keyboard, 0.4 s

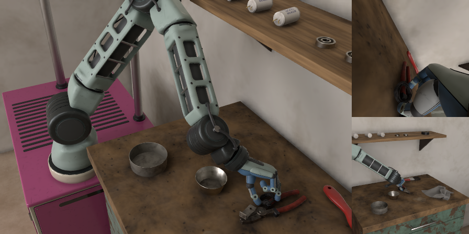R 224 661 584, 25 86 -45, 97 -23 9, 20, tips 12 16 104, 13 61 106, 5 37 58, -8 34 52, -17 33 47. Camera 682, 0 58 81, 100 0 0

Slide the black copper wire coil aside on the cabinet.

> a11 r11 w4 i2 q2 j4 x11 thumb 0 2 0 index 0 -4 -1 ring 0 1 -1 little 0 1 0
